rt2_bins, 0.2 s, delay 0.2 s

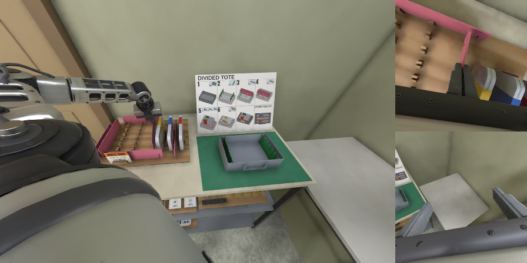R 376 -330 559, 87 4 -50, 27 -88 39, 110. L 347 581 78, 21 29 -93, 81 -59 0, 2. Base. Head 42 43. Camera 102 55 501, 55 49 -68, 67 -75 0

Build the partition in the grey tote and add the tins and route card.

0 128 128 128 128 128 128 0 128 128 164 128 128 128 255 128 128 128 128 128
